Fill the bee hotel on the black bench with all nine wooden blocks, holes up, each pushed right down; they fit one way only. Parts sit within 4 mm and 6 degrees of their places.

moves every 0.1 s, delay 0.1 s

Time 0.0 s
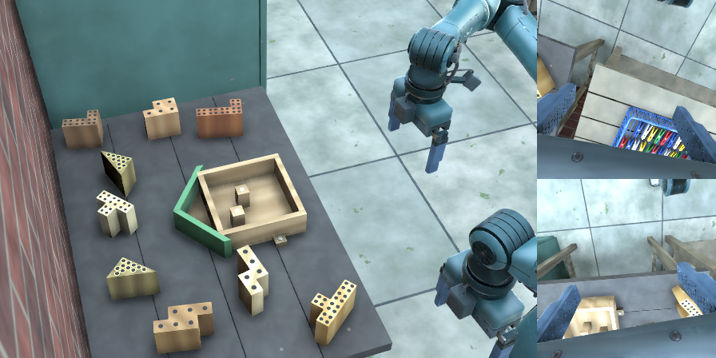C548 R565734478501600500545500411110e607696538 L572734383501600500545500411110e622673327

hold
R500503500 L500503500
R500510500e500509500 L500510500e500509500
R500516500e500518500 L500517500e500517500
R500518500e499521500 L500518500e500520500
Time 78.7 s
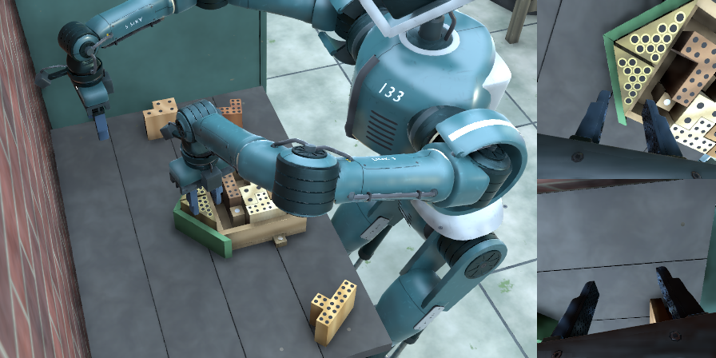C548 R410766525501600499455501589066e470707570 L470766470500600500584500554038e514687413

L520499450500523500500e527497457
L523500446500524500500
L526500445500524500500
L529500445500524499500
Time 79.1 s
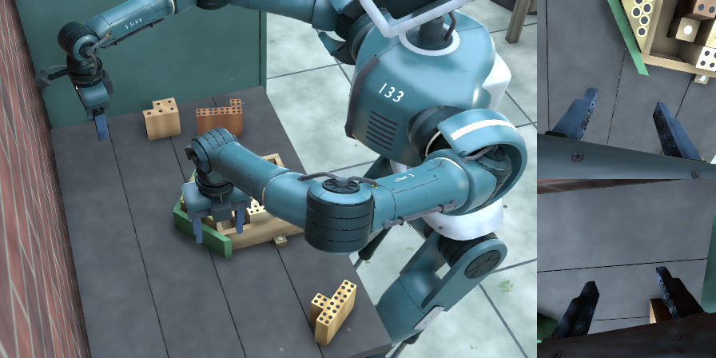C548 R410766525501600500455501589066e470707570 L478765450499600500597501525067e525686395

L532500444499524499500
L536500445499524500500e554506462
L540500447499524500500e559508466
L540500453500522500500e559511472
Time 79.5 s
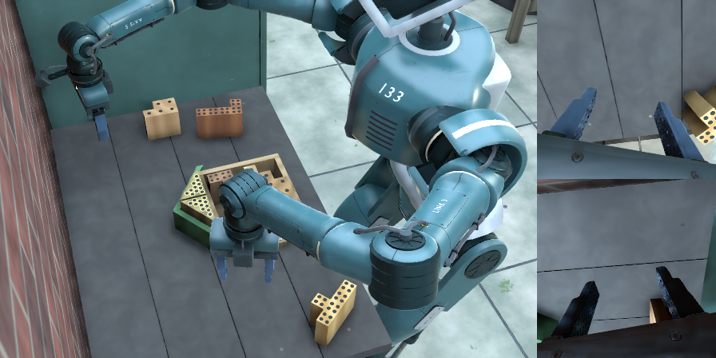C548 R410766525501600500455501589066e470707570 L492765426500600500599500490067e546689377

L537500460500519500500
L527500472499514499500
L517500484499509499500
L508500493
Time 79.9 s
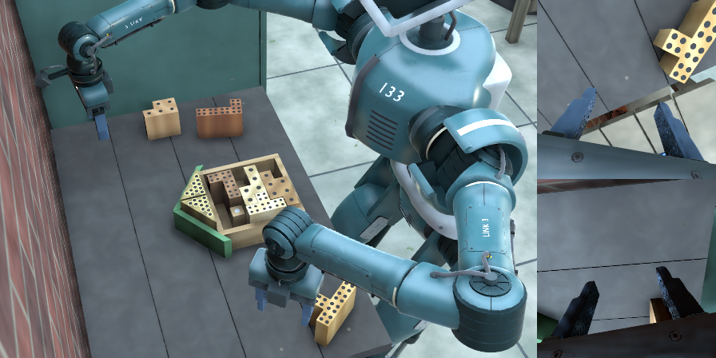C548 R410765524501600500455501589066e470707570 L506765410499600501593501464067e569695367

hold
hold
hold
B495501497
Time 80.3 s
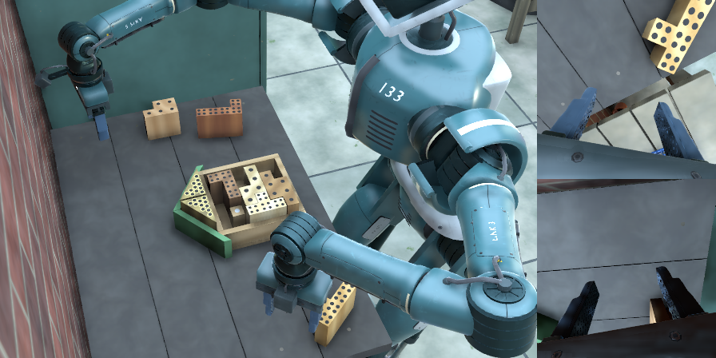C548 R410766525501600500455501589066e470707570 L510765407500600500591500459067e572696367

B484503488
B469506477
B456508467
B448509462
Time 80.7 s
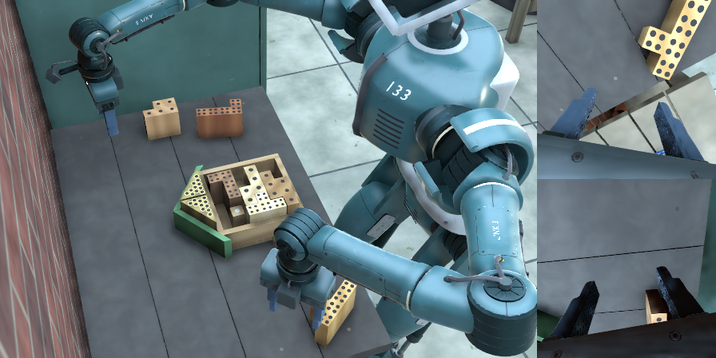C548 R417766531501600500458501591066e478707575 L513765410501600500590499456067e574696368

B448509462
B456508467
B469506476
B486503488
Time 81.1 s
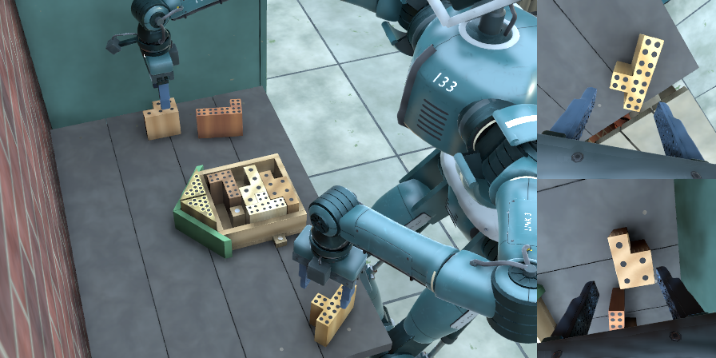C548 R444765551500600499468501595066e509707588 L525764420500600500585500447067e581696371

hold
hold
hold
hold
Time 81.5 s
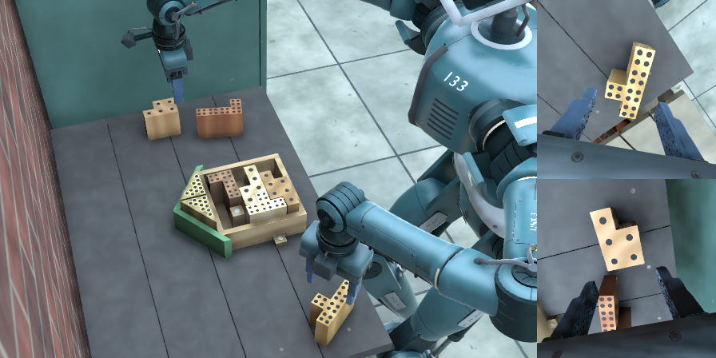C548 R448766554500600499470501595066e514707590 L527765422500600500584500445067e582696372

hold
hold
R498502499
R497505498
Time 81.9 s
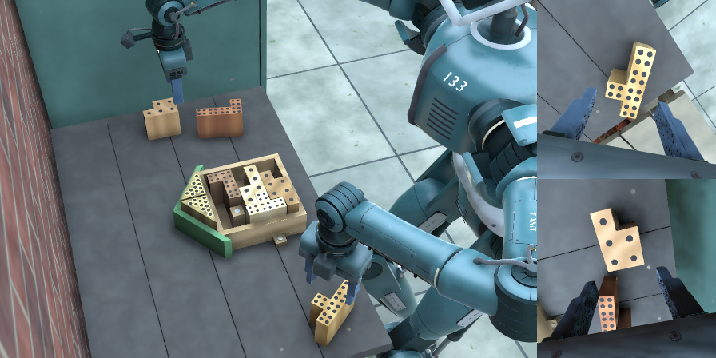C548 R448766554500600499470501595066e514707590 L527765422500600500584500445067e581696372

R496510498
R496514499
R497517499
R498519499
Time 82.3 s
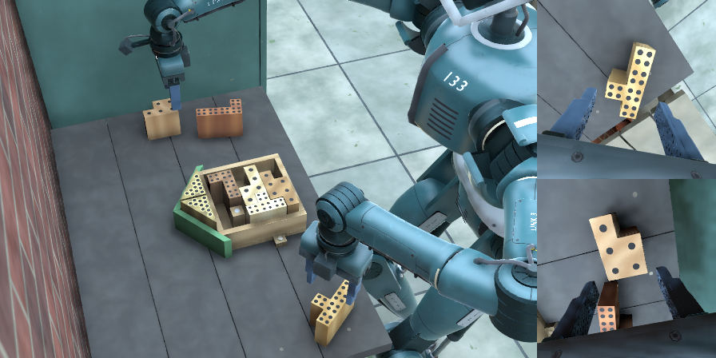C548 R446770553501600499470501595066e513709588 L527765422500600500584500445067e582696372

R500519500
R500516500
R500512500
R500508500
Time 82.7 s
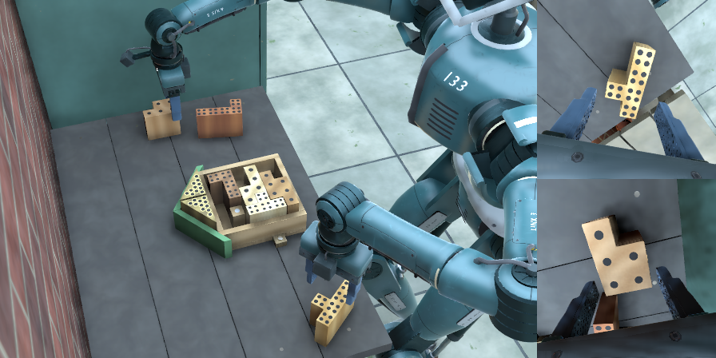C548 R446778553501600499470501595066e513712586 L527765422500600500584500445067e582696372

hold
hold
R500500500500500500460
R500500500500500500460
